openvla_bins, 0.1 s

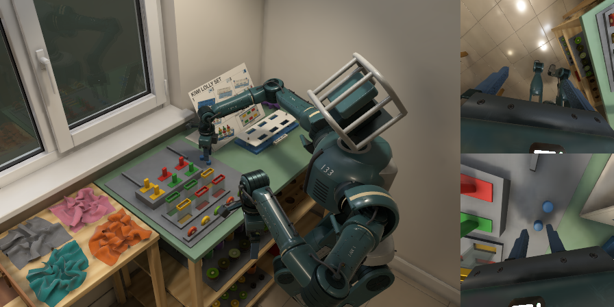R -99 8 1784, 0 80 60, 19 -59 79, 36. L 61 242 1154, -1 80 60, -7 -60 80, 110. Base. Camera 1136, 0 -80 -60

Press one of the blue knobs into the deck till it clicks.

128 135 133 128 128 128 85 128 128 128 128 128 128 255 128 128 128
